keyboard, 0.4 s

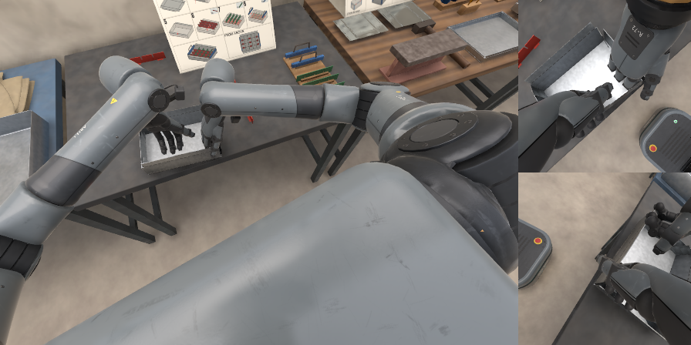R -97 602 401, 43 89 15, -85 45 -26, 0, tips 67 96 79, 27 81 105, 6 79 106, -16 79 105. L -225 530 296, 19 74 -65, 22 -68 -70, 0, tips 67 -95 79, 27 -81 105, 6 -85 111, -16 -79 105. Base. Camera 1458, 0 91 42, 100 0 0

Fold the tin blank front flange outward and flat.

R> a1 f2 middle 0 1 0 L> a3 f14 w5 k8 l2
